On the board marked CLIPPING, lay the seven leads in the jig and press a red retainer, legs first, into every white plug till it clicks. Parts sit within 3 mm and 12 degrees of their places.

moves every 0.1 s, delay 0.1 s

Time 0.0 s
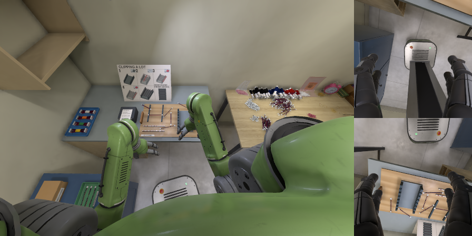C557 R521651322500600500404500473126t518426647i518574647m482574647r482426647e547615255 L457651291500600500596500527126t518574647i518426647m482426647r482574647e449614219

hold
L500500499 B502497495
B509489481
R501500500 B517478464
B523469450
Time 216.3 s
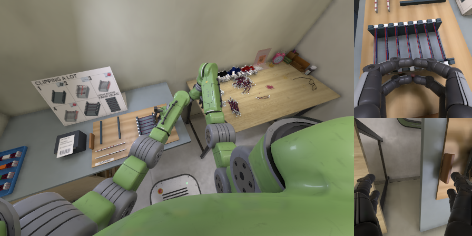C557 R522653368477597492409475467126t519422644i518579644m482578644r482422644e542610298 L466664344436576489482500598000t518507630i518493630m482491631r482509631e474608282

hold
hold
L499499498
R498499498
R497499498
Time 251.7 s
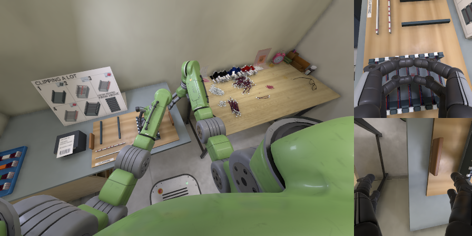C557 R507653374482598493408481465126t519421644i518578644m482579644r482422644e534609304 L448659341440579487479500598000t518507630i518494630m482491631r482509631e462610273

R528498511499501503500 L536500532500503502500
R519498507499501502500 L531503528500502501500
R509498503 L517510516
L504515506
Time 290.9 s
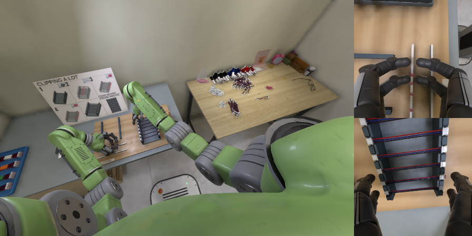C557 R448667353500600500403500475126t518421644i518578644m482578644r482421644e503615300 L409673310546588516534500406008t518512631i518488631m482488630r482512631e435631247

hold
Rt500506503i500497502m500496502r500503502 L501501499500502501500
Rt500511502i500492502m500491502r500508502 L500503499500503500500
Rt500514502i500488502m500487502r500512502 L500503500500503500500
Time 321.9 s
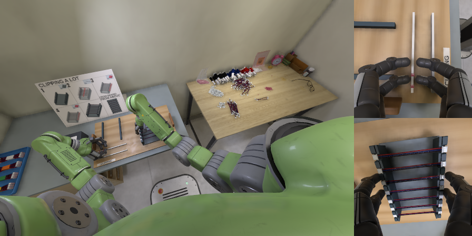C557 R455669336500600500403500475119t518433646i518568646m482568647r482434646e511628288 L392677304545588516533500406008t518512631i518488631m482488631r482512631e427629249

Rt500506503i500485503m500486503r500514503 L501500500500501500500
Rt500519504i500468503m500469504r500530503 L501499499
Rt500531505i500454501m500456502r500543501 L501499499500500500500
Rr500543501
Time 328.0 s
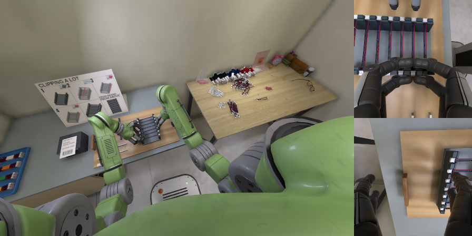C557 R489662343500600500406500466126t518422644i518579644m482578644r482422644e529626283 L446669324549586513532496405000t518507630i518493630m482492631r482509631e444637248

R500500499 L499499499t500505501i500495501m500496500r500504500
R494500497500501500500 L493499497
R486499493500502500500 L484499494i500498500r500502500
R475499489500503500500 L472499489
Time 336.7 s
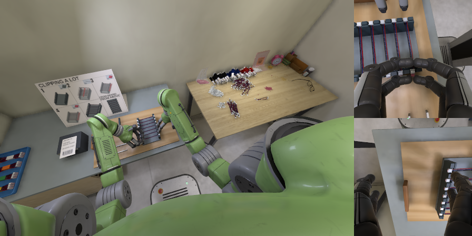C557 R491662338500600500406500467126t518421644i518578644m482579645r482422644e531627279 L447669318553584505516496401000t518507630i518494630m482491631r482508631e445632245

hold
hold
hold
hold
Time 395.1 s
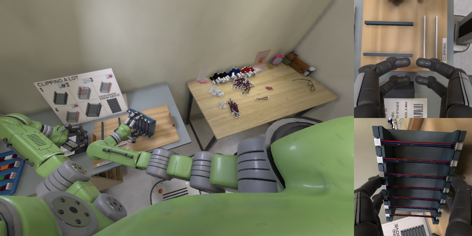C557 R443658339546542578487591459112t518441648i518569646m482566646r482438648e488617272 L377652309541590514533500406008t518512631i518488630m482488630r482512631e415606256

R503494500497500502500
R502494500497500502500
R503494500496502503500
R502494501495504504500
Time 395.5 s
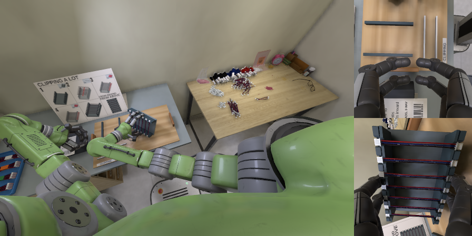C557 R443658340545547576484588454112t518441648i518569646m482566646r482438648e490618273 L377652309541590514533500406008t518512631i518488630m482488630r482512631e415606256

R502494501494505504500
R502494500494506505500
R502494500494507505500
R502494499493508506500
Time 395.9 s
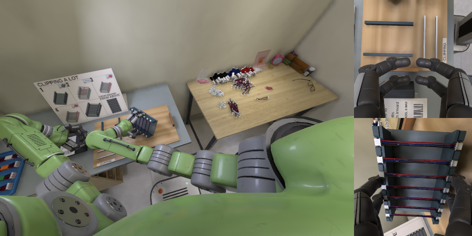C557 R444658341546558567475581447112t518441648i518569646m482566646r482438648e489616275 L377652309541590514533500406008t518512631i518488630m482488630r482512631e415606256

R503494499492509507500
R504495499492509507500
R504495499493510507500
R504496498493511508500
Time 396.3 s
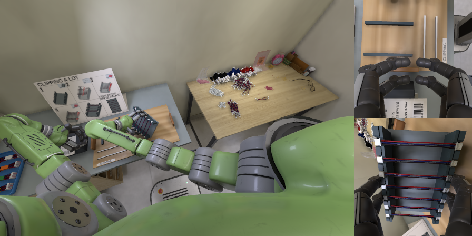C557 R445659341548570553460571442112t518441648i518569646m482566646r482438648e488612280 L377652309541590514533500406008t518512631i518488630m482488630r482512631e415606256

R505496498493511509500
R505495498493511509500
R506496498493511509500
R506496497493511510500
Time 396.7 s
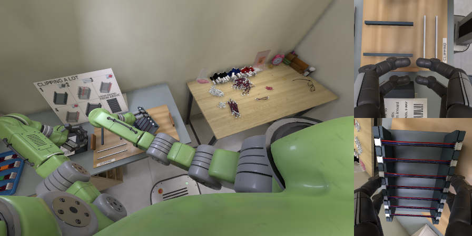C557 R447660341545581536442558442112t518441648i518569646m482566646r482438648e489610285 L377652308541590514533500406008t518512631i518488630m482488630r482512631e415606256

R507497496494510510500
R507497496495510510500
R507497496495510510500
R507498496495509510500
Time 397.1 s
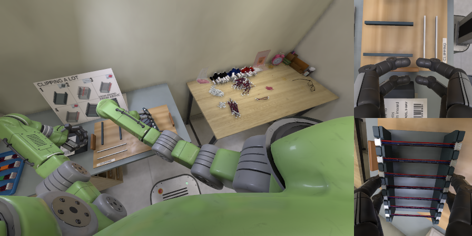C557 R449661340536591521426542448112t518441648i518569646m482566646r482438648e493613288 L377652308541590514533500406008t518512631i518488630m482488630r482512631e415606256

R507498496495508510500
R507499496496507510500
R506499497497505510500
R505500498497504509500
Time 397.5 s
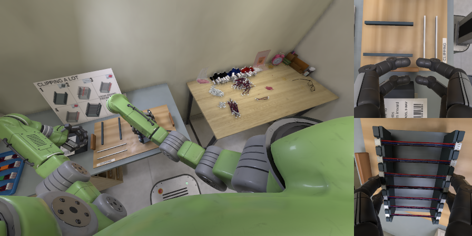C557 R452664339524597510414526455112t518441648i518569646m482566646r482438648e500617289 L377652308541590514533500406008t518512631i518488630m482488630r482512631e415606256

R505500499497503508500
R505501499497502508500
R504501499497501507500
R504501499498500506500
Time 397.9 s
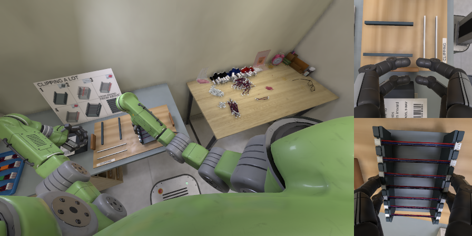C557 R453667338511599505410512458112t518440648i518568646m482565646r482438648e506623289 L377652308541590514533500406008t518512631i518488630m482488630r482512631e415606256

R503499500499500506500
R503499500499500505500
R503498499499500504500
R502498499499500503500
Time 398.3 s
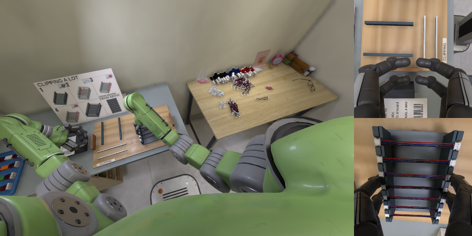C557 R454670339503600502409503458112t518440648i518568646m482565646r482437648e509626289 L377652308541590514533500406008t518512631i518488630m482488630r482512631e415606256

R501496499
R501495499
R502495498
hold
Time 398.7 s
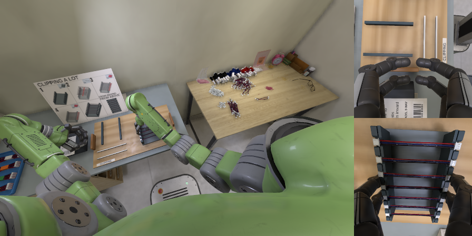C557 R454671339501600500409501458112t518440648i518568646m482565646r482437648e510627289 L377652308541590514533500406008t518512631i518488630m482488630r482512631e415606256

hold
hold
R501500499500500501500t500514501i500475504m500474502r500523502
Rt500499500i500500501m500500501r500500501
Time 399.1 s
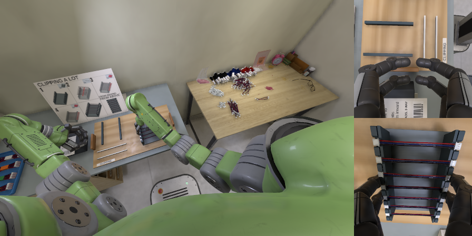C557 R454671339501600500409501458112t518440648i518568646m482565646r482437648e510627289 L377652308541590514533500406008t518512631i518488630m482488630r482512631e415606256

Ri500501500m500501500r500500501
R502500499t500500501i500501501m500502500r500500501
Rt500500501i500501501m500502500r500501501
Rt500499500i500501501m500502500r500500501
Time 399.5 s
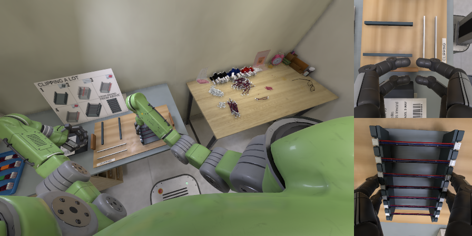C557 R453671339500600500409500459119t518437648i518571646m482567646r482433647e510627290 L377652309541590515533500406008t518512631i518488630m482488630r482512631e415606257

Rt500489499i500506498m500508500r500492499
Rt500485496i500511495m500511498r500486495
Ri500510495
Ri500504497r500495497
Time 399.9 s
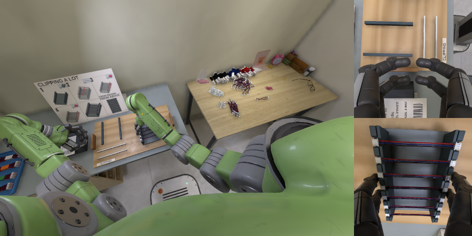C557 R454671339500600500409500458126t518426647i518577645m482575646r482425646e510628290 L377652309541590515533500406008t518512631i518488630m482488630r482512631e415606257

Ri500498501m500501499r500501500
Ri500496502r500502501
hold
hold
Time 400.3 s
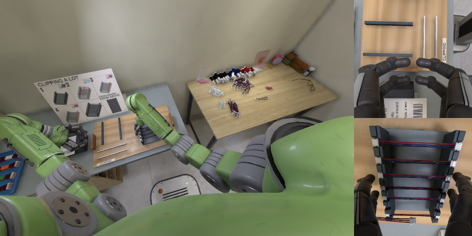C557 R454671339500600500409500458126t518421644i518580643m482578644r482421644e510628290 L377652309541590515533500406008t518512631i518488630m482488630r482512631e415606257

hold
R501500500
hold
hold
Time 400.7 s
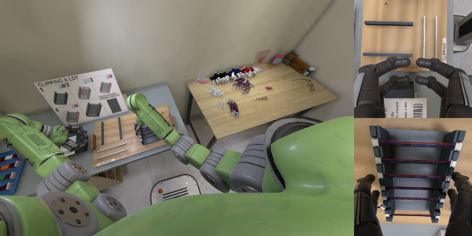C557 R454671339500600500409500458126t518421644i518579644m482579644r482422644e510628290 L377652309541590515533500406008t518512631i518488630m482488630r482512631e415606257

hold
hold
R501499499
hold
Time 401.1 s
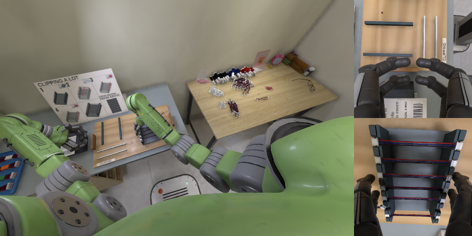C557 R454672339500600500409500458126t518421644i518579644m482579644r482422644e510628290 L377652309541590515533500406008t518512631i518488630m482488630r482512631e415606257

R501495499e497504502
R501489499e497501503 Le499501501
R502481499500501500500e498499502 Le500496500
R503472500500502501500
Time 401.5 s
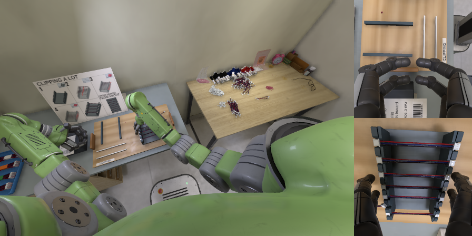C557 R454668339500600500409500458126t518421644i518579644m482579644r482422644e509627290 L377651309541590515533500406008t518512631i518488630m482488630r482512631e415605257

R514472501500502500500 L506500501
R530477502500502500500 L512500506
R543484502499503500500 L522502512
R548487502499503500500 L533503519
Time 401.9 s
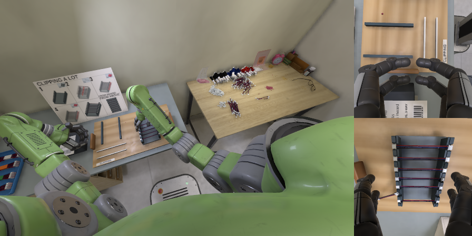C557 R460657340499600501408500461126t518421644i518579644m482579644r482422644e513624290 L379651310541590515533500406008t518512631i518488630m482488630r482512631e416604257

R545489502499502499500 L541504525
R539491503500502499500 L545506528
R530493502500502499500 L544506528
R522495501499502499500 L542505526
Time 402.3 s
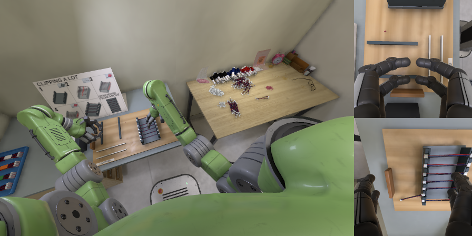C557 R477652341499600501407499464126t518421644i518579644m482579644r482422644e523619286 L394654321540590514533500406008t518512631i518488630m482488630r482512631e423612259

R514497500 L535504521
R507498500 L526503515
Re504481494 L515501509e507484499
L506500503
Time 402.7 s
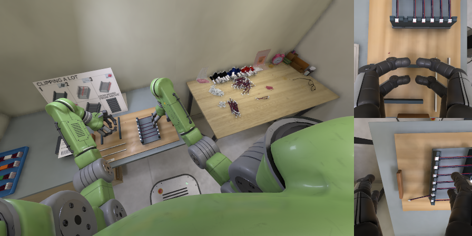C557 R484651342499600500406499466126t518421644i518579644m482579644r482422644e527616284 L409656331541590514533500406008t518512631i518488630m482488630r482512631e428619262

Re504482494
Re504483494 L501499499
Re504483494
Re504483494
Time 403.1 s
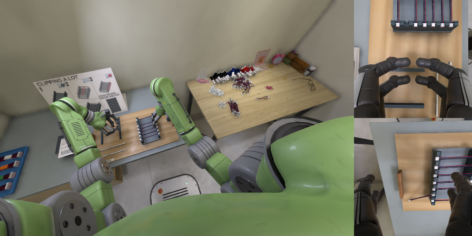C557 R484651342500600500406499466126t518421644i518579644m482579644r482422644e527616284 L411656332541590515533500406008t518512631i518488630m482488630r482512631e430614261

hold
hold
R508499494501502500500
R516499489501503500500
R526499483502505500500
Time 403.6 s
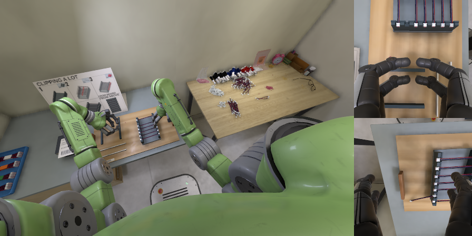C557 R486651340500600500405500468126t518421644i518579644m482579644r482422644e528616283 L411656332541590514533500406008t518512631i518488630m482488630r482512631e430614261

R534499478502507500500
R541500474502508500500
R545500471502509500500
R547500470501509500500
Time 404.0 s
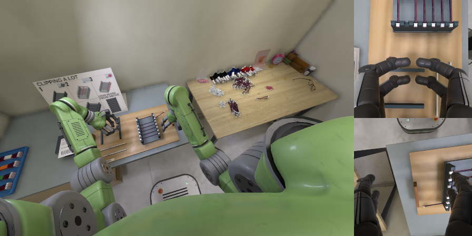C557 R501651331499600504403500478126t518421644i518579644m482579644r482422644e538619271 L411656332541590514533500406008t518512631i518488630m482488630r482512631e429614261

R547500470501509499500
R546500470502509499500
R546500470502509499500
R543500472501508500500
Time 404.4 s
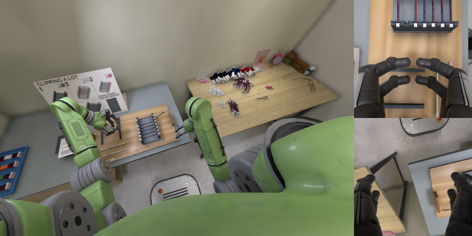C557 R521650319499600508400499491126t518421644i518579644m482579644r482422644e548621252 L411656332541590514533500406008t518512631i518488630m482488630r482512631e429614261

R538500475501508500500
R529501481500506499500
R519501487500504499500
R510501493
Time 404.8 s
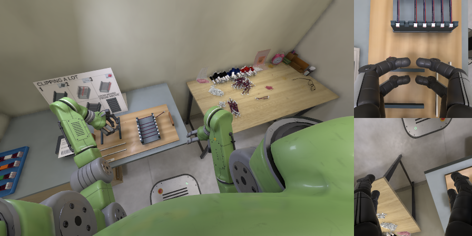C557 R536650310499599510400499501126t518421644i518579644m482579644r482422644e550622237 L411656332541590515533500406008t518512631i518488630m482488630r482512631e429614262

R504500497500501499500
hold
hold
hold
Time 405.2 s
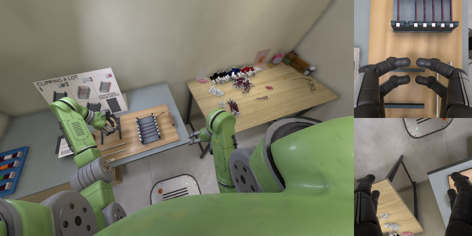C557 R537650309500599510400499503126t518421644i518579644m482579644r482422644e550622234 L411656332541590514533500406008t518512631i518488630m482488630r482512631e429614261

hold
R500500499
R500501499
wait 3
B503496499
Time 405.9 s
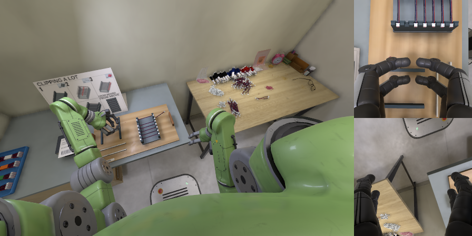C557 R537651309500599510400500503126t518421644i518579644m482579644r482422644e550622234 L411656332541590514533500406008t518512631i518488630m482488630r482512631e429614261

B509486496
B517474492
B522467490
B521468491
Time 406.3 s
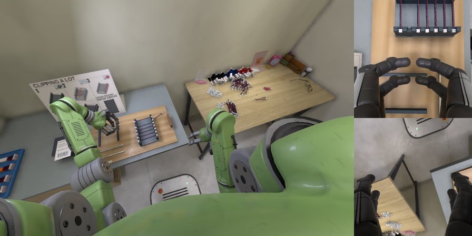C556 R538650310500599511400500503126t518421644i518579644m482579644r482422644e552622237 L412656333541590515533501406008t518512631i518488630m482488630r482512631e432614264

B514478494
hold
hold
hold
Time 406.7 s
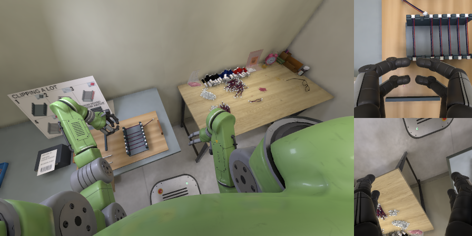C557 R536651307499600509400499502126t518421644i518579644m482579644r482422644e547621230 L409656330540591514533500406008t518512631i518488630m482488630r482512631e426613257

hold
hold
hold
hold
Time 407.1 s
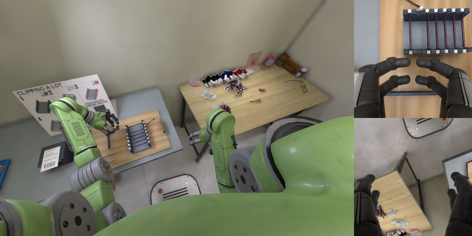C556 R538650309500599511400500503126t518421644i518579644m482579644r482422644e551622236 L411656333541590515533500406008t518512631i518488630m482488630r482512631e430614263

hold
hold
hold
L501500500501503501500t500501500i500498500m500498500r500501500
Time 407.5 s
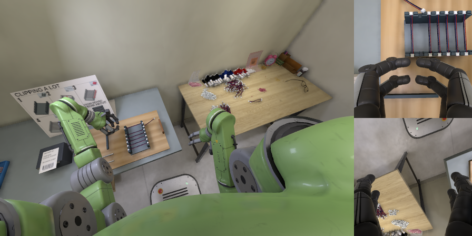C557 R537651309500599510400499503126t518421644i518579644m482579644r482422644e550622234 L411656332541590514533500406008t518512631i518488630m482488630r482512631e429614261

L504500501501506503500
L506499501502511505500t500501500i500499500m500499500
L506498501503515506500
L507498501503517506500
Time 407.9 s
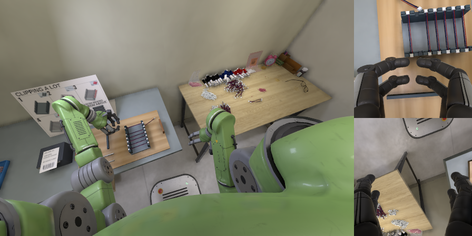C557 R537651309500599510400500503126t518421644i518579644m482579644r482422644e550622234 L412656332539591512524503403010t518513631i518486630m482486630r482513631e430613262

L508499501503517506500
L508499502502517507500
L509499502502518506500
L511498503502518506500
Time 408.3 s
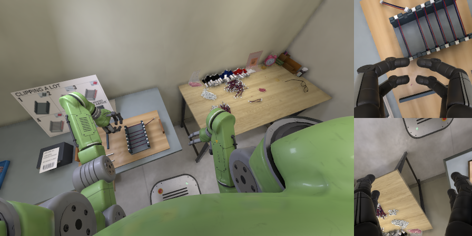C557 R537651309500599510400500503126t518421644i518579644m482579644r482422644e550622235 L415656333532595507498508400011t518513631i518486630m482486630r482513631e432611263

L512499503501518506500
L513499503501518505500
L513498503501518505500
L514498503501518505500
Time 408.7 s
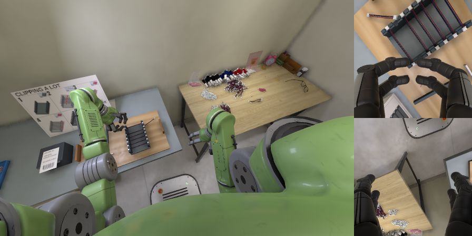C557 R537651309500599510400500503126t518421644i518579644m482579644r482422644e550622234 L419656335525597501470509405011t518513631i518486630m482486630r482513631e435608265

L516498503500518504500
L516499504500518504500
L516499504500518504500
L516498504499518503500
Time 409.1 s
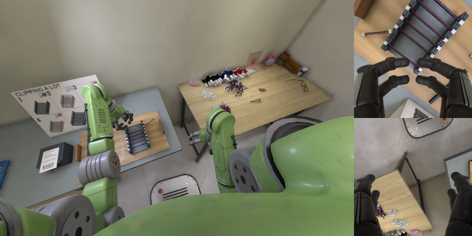C557 R537651309500599510400500503126t518421644i518579644m482579644r482422644e550622234 L425656336518598495445506417011t518513631i518486630m482486630r482513631e438606267

L516498504499518503500
L516499504499518503500e508490507
L516499504498518503500
L516498504498519503500
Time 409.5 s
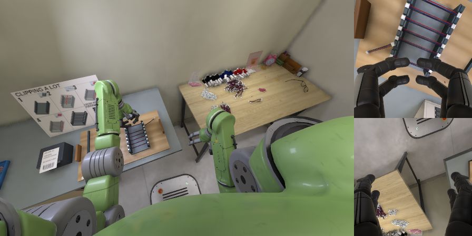C557 R537651309500599510400500503126t518421644i518579644m482579644r482422644e550622234 L432656338511599490424501435011t518513631i518486630m482486630r482513631e442603270

L516499504498519502500
L516498504498518502500e508498510
L515499504497518502500
L516500504496518501500
